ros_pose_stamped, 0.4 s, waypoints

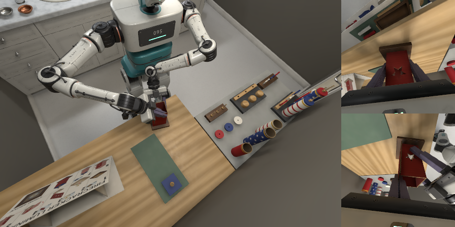R 482 -132 1012, 18 62 -77, -96 27 -1, 3. L 436 -137 919, 67 -16 -72, 24 97 0, 73. Base. Camera 750 -334 1762, -31 29 -91, 49 86 10
right_pose: {position: {x: 0.4823, y: -0.1317, z: 1.0121}, orientation: {x: -0.570, y: 0.747, z: 0.205, w: 0.275}}
right_gripper: {position: 0.0026}
left_pose: {position: {x: 0.4364, y: -0.1365, z: 0.9192}, orientation: {x: 0.110, y: 0.922, z: -0.044, w: 0.369}}
left_gripper: {position: 0.0734}
base: {forward: 0.0000, left: 0.0000, turn_left: 0.000}

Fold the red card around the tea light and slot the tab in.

right_pose: {position: {x: 0.4789, y: -0.1281, z: 1.0078}, orientation: {x: -0.575, y: 0.744, z: 0.208, w: 0.269}}
right_gripper: {position: 0.0003}
left_pose: {position: {x: 0.4365, y: -0.1364, z: 0.9166}, orientation: {x: 0.111, y: 0.921, z: -0.046, w: 0.371}}
left_gripper: {position: 0.0963}
